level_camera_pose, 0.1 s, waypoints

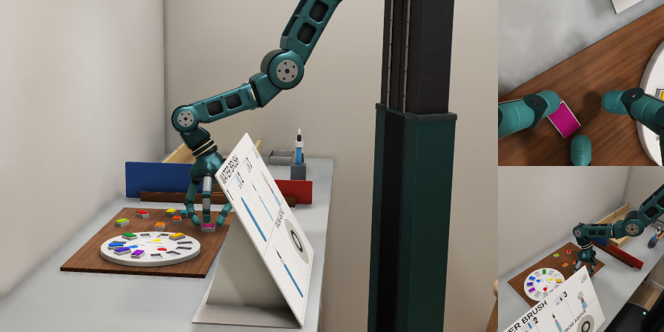R -92 525 1869, -2 90 -44, -89 -22 -41, 42, tips 0 -29 152, 25 14 152, -25 15 152. Camera 567, 0 21 98, 100 -1 0
R477631717498590456411478459042t500500500i500500500m500500500

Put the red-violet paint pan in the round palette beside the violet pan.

R477633717498590456411478460033t500505500i496498500m503498500
